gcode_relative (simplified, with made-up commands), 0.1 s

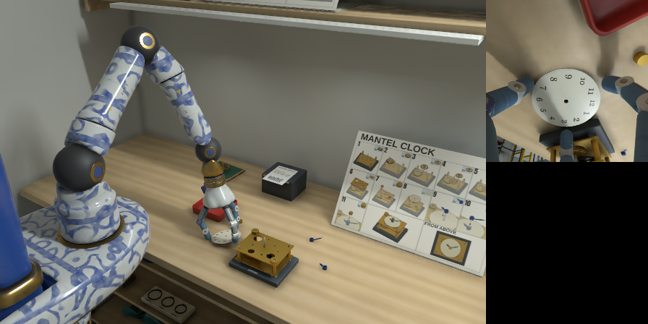R 368 -181 24, -7 -26 -96, 57 -80 18, 92, tips 0 -52 146, 47 27 147, -48 27 147. Base. Camera -446 -791 766, 74 50 -45, 56 -83 0

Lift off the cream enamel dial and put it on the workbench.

G91 G1 X0.0 Y0.0 Z0.0 A0.0 B0.0 C0.0 S96.3
M100 (middle) 2.4 -0.9 0.3
